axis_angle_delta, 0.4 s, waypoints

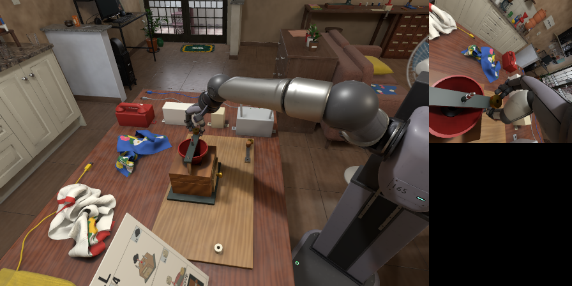R 338 -561 1058, 0 1 -100, 1 -100 -1, 29, tips 13 18 104, 20 60 105, 5 60 105, -8 34 55. Base. Camera 713 -104 1501, -54 -54 -65, -70 72 -1

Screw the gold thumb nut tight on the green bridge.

position: -0.1 0.0 0.0; rotation: -0.01 0.00 1.00 55.4; gripper: 2.9; thumb: 0.0 0.0 0.0; index: 0.0 0.1 0.0; middle: 0.0 0.0 0.0; ring: 0.0 0.0 -0.1
base: 0.0 0.0 0.0
